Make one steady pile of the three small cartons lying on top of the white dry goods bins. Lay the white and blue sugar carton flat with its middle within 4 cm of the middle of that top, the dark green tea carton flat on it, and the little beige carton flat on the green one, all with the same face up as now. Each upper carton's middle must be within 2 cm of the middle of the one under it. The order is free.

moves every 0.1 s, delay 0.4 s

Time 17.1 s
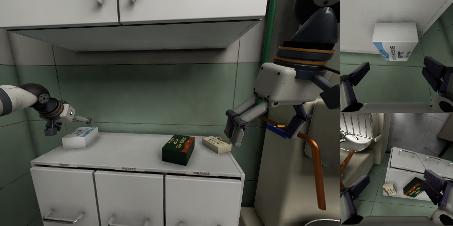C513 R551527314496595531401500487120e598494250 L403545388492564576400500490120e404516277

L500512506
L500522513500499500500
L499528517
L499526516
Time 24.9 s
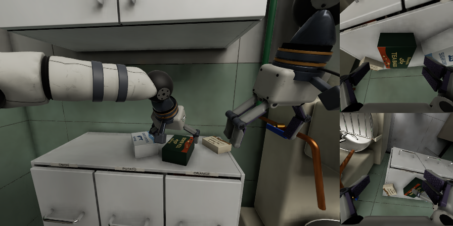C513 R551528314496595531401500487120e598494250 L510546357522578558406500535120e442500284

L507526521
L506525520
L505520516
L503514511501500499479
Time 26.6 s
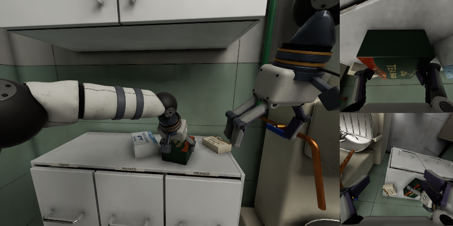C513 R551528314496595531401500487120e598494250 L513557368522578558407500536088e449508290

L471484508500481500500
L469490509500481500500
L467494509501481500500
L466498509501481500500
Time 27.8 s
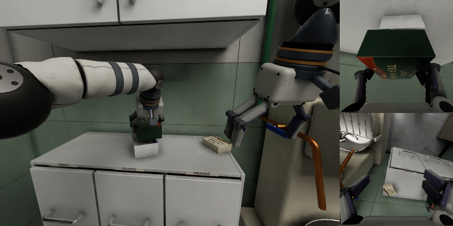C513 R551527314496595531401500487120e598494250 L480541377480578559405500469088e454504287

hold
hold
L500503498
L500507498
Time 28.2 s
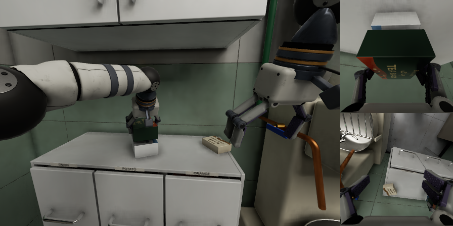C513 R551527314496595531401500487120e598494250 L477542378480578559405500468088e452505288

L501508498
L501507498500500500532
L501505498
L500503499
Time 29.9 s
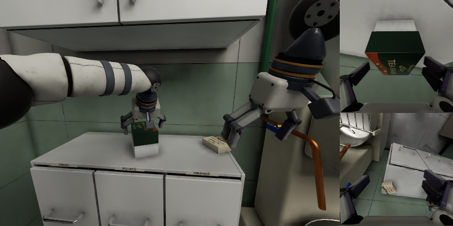C513 R552531321493593536401499483120e599496251 L478541373480578560405500468120e449502285

R505513556519491506500 L447497491e456500486
R506511556518491506500 L447496491e458502485
R506511554516493504500 L447497490e461504485
R504511548512495503500 L447499491
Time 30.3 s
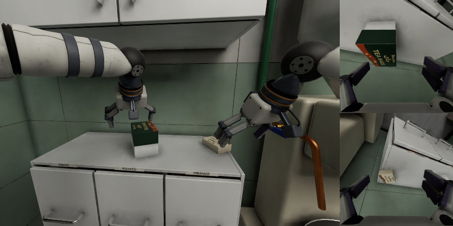C513 R553539343481582554405498470120e602505257 L467532364480577560405500468120e439494278

R503507537 L450498492
R503504520 L458499492
R502501507 L468498494
L482499497
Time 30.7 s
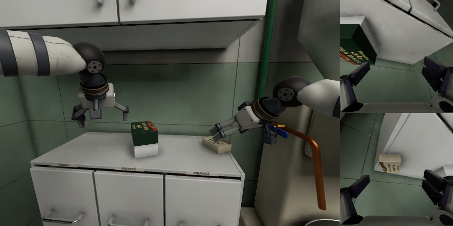C513 R555544365469568567409499459120e602515265 L445531360480577560405500468120e421494271

L494500499
R500500501501500500500
hold
hold
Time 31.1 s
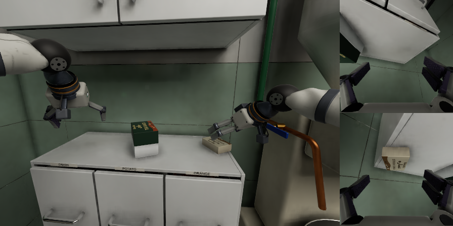C513 R556546373468565569409500458120e599519271 L429530358481578560405501468120e410497265

R499509504503500501482
R497518508506501503500 L500500500
R495524510507501504500
R495523510506500503500e504516503
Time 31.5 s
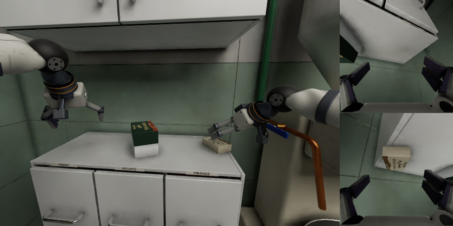C513 R556546373468564569409500458120e599519270 L429530358480578560405500468120e409497264

R496519507
R498514505502500501464
R499508503501500500500
R499504502
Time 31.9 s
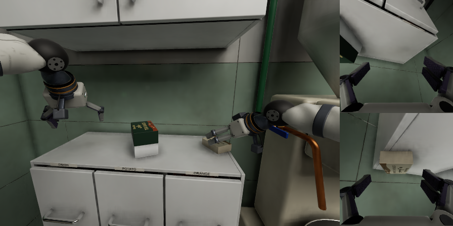C513 R555553376466558574409500459107e600522271 L429530358480578560405500468120e409497264

hold
hold
R500500500500500500494
hold
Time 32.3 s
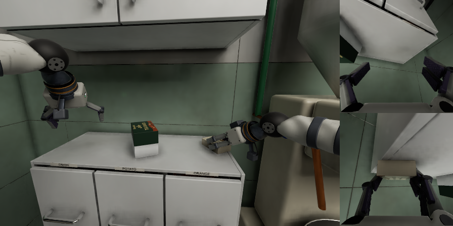C513 R554558378466556575409500458069e600526272 L429531358480578560405500468120e409497264

R499499500
R496490500
R491479499
R481468498
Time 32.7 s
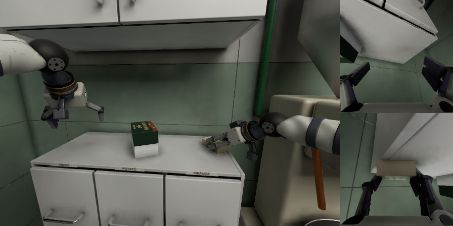C513 R554558378466556575409500458069e600526273 L429531358480578560405500468120e409497264

R471465497500501500500
R462464497500502500500e476479506
R458466497500502500500
R455469497501502500500
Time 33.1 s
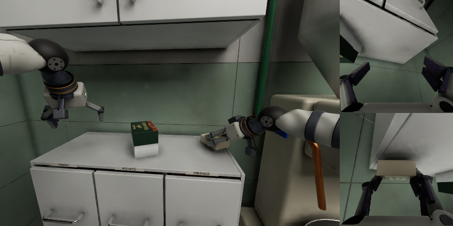C513 R551553378465556575409500458069e599524273 L429530358480578560405500468120e409497264

R455471497501502500500
R453475496501502500500
R452478496501502500500
R450482496500503500500e459492504
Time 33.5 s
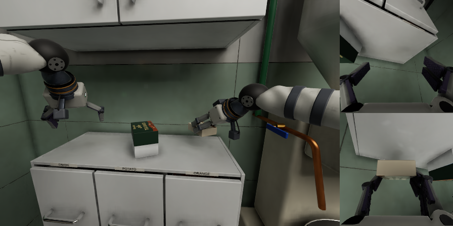C513 R536539377467556576408500461069e590516275 L429531358480578560405500468120e409497264

R449486496
R447493496501502501500
R448498496502502501500
R450502496501502500500
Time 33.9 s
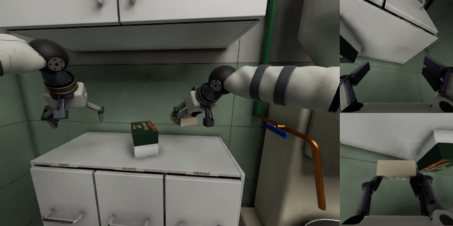C513 R516529375470556577407501464069e574508276 L429531358480578560405500468120e409497264

R453504496
R462506497
R472507498
R486504499
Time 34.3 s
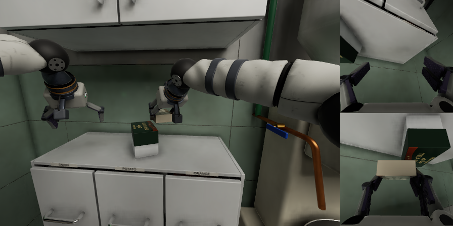C513 R494526373472556578406500467069e555507278 L429531358480578560405500468120e409497265

hold
hold
hold
hold
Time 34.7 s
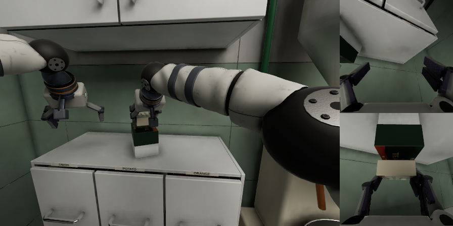C513 R480529372473556578405500467069e539511277 L429531358480578560405500468120e409497265

R500505500
R500509500
R500510500
R501508500500500500532
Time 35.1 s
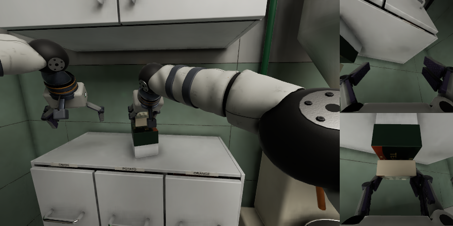C513 R479529372473556578406500467069e538511277 L429531358480578560405500468120e409497265

R501506500
R500504500
hold
hold
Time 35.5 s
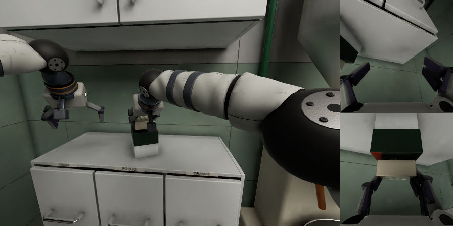C513 R479532372473556578405500467069e539511277 L429531358480578560405500468120e409497264

hold
hold
hold
hold
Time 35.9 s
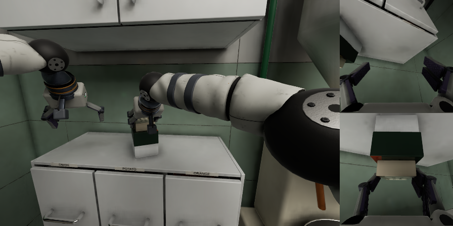C513 R479534372473556578405500467089e540511278 L429531358480578560405500468120e409497265

R503494491e511492499
R507487480500500500518
R512480469
R515478463
R519482459
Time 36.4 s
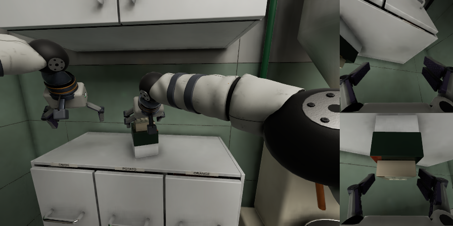C513 R479534372473556578405500467102e540511278 L429531358480578560405500468120e409497265

R522487458e537473477
R524492458e537478477
R525497459e534482477
R521499466e528486479 L500499500
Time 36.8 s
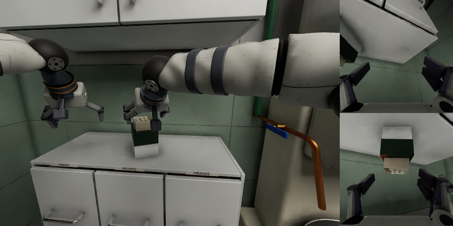C513 R484526359473555579405500467108e551500273 L429530358480578560405500468120e409497264

R517502474e520492485
R509500486e511496492
hold
hold
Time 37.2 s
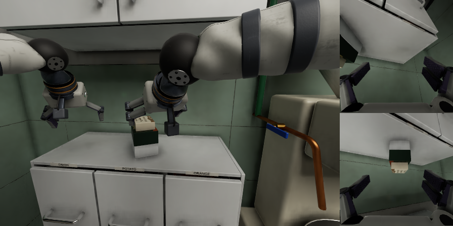C513 R494523342473555579406500467120e566489262 L429530358480578560405500468120e409497264

R500502500
hold
hold
hold
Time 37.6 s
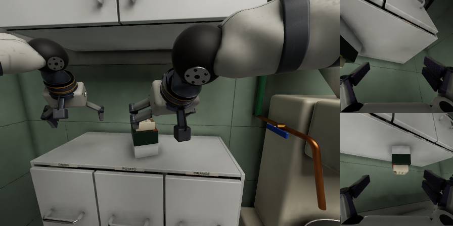C513 R497523337473555579405500467120e572487258 L429530358480578560405500468120e409497264

hold
hold
hold
hold
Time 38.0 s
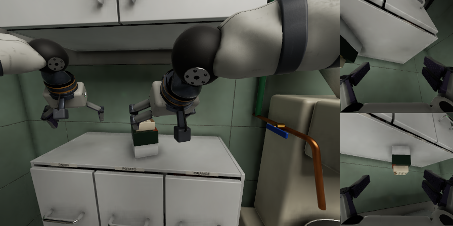C513 R497523337473556578405500467120e571488258 L429530358480578560405500468120e409497264

hold
hold
hold
hold
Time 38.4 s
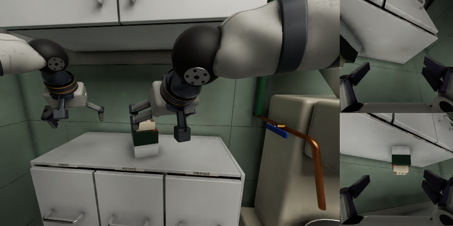C513 R497523337473556578405500467120e571488258 L429530358480578560405500468120e409497264

hold
hold
hold
hold
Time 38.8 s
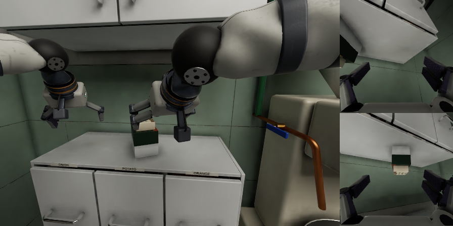C513 R497523337473556578405500467120e571488258 L429530358480578560405500468120e409497264

done
